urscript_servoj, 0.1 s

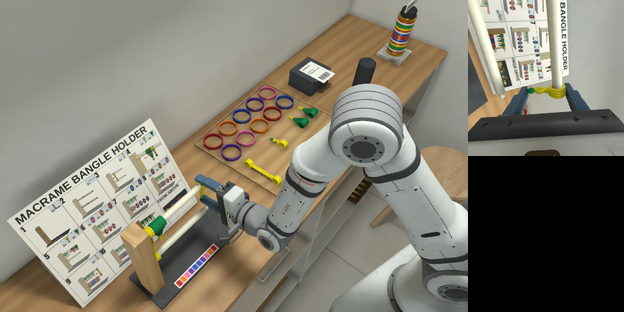R joints -40 33 137 -155 71 -93, 540 290 210, 95 28 -16, 17 2 99, 66. Torso joints 518. Base. Camera 15 547 1015, 54 -36 -76, -56 -83 0
servoj([-0.7017, 0.5714, 2.3887, -2.7098, 1.2413, -1.6165])
rq_move(102)
set_torso([0.518])
set_base([0.000, 0.000, 0.0000])

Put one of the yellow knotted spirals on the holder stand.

servoj([-0.7600, 0.5772, 2.3620, -2.6453, 1.2273, -1.6373])
rq_move(124)
set_base([0.000, 0.000, -0.0001])
